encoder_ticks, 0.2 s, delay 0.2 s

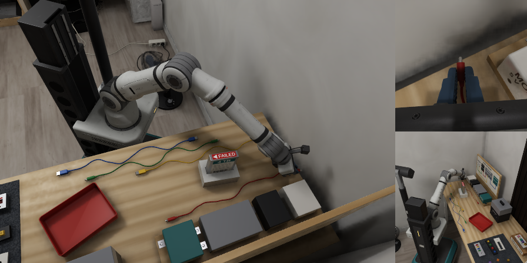R joints 12 41 78 39 27 124, 825 -98 45, 65 16 -74, 24 -97 0, 11. Torso joints 274. Base. Camera 499 -635 940, -7 55 -84, 96 26 9
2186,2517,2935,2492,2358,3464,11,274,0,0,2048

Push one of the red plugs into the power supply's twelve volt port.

2123,2427,3105,2759,2054,3340,0,274,0,0,2048
